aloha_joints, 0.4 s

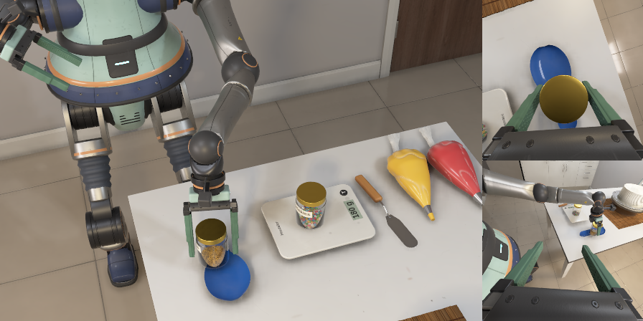R joints 44 63 -3 144 -72 74 6, 306 -122 312, 34 76 -55, 92 -40 2, 80. L joints 71 7 -59 48 -131 75 22, 663 86 54, 37 -9 -92, -22 -98 1, 79. Torso joints 282. Camera 1558 -74 1182, -70 18 -69, 28 96 -4
[1.234, 0.119, -1.022, 0.833, -2.293, 1.317, 0.376, 0.99, 0.763, 1.107, -0.054, 2.510, -1.250, 1.299, 0.102, 1.00, 0.282]

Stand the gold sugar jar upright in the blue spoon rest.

[1.244, 0.169, -1.001, 0.967, -2.288, 1.411, 0.424, 1.00, 0.759, 1.108, -0.052, 2.511, -1.250, 1.298, 0.101, 1.00, 0.283]
